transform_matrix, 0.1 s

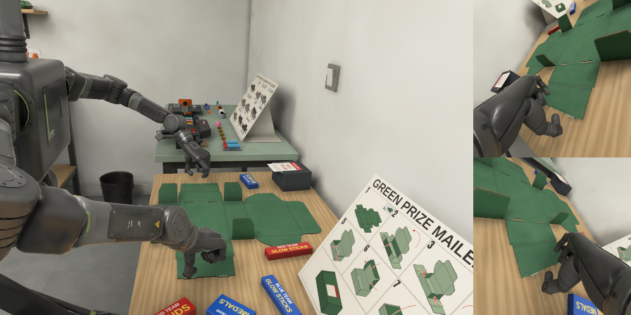R 424 -251 808, 9 8 -99, 75 65 12, 29, tips 16 17 107, 16 78 108, 6 44 75, -10 40 66, -21 39 60. L 462 252 809, 8 -9 -99, -65 75 -12, 29, tips 16 -16 107, 16 -77 107, 6 -44 74, -10 -40 66, -22 -39 60. Base. Camera 342 -895 1325, 21 91 -35, 98 -21 4
right matrix: -0.653 0.752 0.089 0.424 0.757 0.649 0.080 -0.251 0.002 0.120 -0.993 0.808; gripper: 0.029; thumb: 0.016 0.017 0.107; index: 0.016 0.078 0.108; middle: 0.006 0.044 0.075; ring: -0.010 0.040 0.066; little: -0.021 0.039 0.060
left matrix: -0.759 -0.646 0.082 0.462 -0.651 0.753 -0.091 0.252 -0.003 -0.122 -0.992 0.809; gripper: 0.029; thumb: 0.016 -0.016 0.107; index: 0.016 -0.077 0.107; middle: 0.006 -0.044 0.074; ring: -0.010 -0.040 0.066; little: -0.022 -0.039 0.060
base: 0.000 0.000 0.000

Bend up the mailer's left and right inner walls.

right matrix: -0.650 0.755 0.089 0.424 0.760 0.645 0.079 -0.250 0.002 0.119 -0.993 0.783; thumb: 0.016 0.016 0.107; index: 0.016 0.077 0.107; little: -0.020 0.039 0.060
left matrix: -0.759 -0.646 0.084 0.465 -0.651 0.754 -0.091 0.252 -0.004 -0.124 -0.992 0.784; middle: 0.006 -0.044 0.075; little: -0.021 -0.039 0.060
